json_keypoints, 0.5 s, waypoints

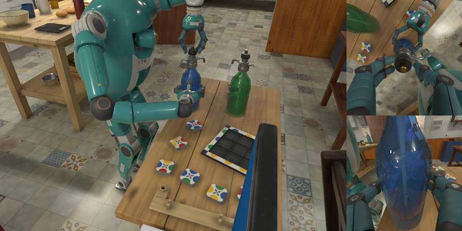R 390 -12 113, -30 94 -15, 95 30 0, 86, tips 0 -51 145, 12 53 147, -12 52 147. L 387 -8 300, 0 0 -100, -72 -70 0, 40, tips 0 29 146, 12 -28 147, -12 -28 146. Base. Camera 798 -975 708, -37 72 -59, 89 46 1
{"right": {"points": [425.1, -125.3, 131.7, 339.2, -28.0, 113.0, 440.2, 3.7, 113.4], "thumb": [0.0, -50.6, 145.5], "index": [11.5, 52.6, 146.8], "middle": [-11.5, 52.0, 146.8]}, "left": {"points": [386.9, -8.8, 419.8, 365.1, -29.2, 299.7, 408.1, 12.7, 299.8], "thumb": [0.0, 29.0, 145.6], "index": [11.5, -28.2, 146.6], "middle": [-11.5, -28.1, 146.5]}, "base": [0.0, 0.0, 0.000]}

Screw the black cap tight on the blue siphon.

{"right": {"points": [425.0, -125.3, 131.4, 346.2, -25.7, 112.9, 432.9, 1.5, 113.2], "thumb": [0.0, -22.9, 142.4], "index": [11.5, 29.4, 145.8], "middle": [-11.5, 28.8, 145.7]}, "left": {"points": [388.5, -9.5, 419.2, 396.4, -38.7, 299.1, 379.5, 20.0, 299.3], "thumb": [0.0, 29.0, 145.8], "index": [11.5, -27.6, 146.5], "middle": [-11.5, -27.9, 146.4]}, "base": [0.0, -0.1, 0.000]}
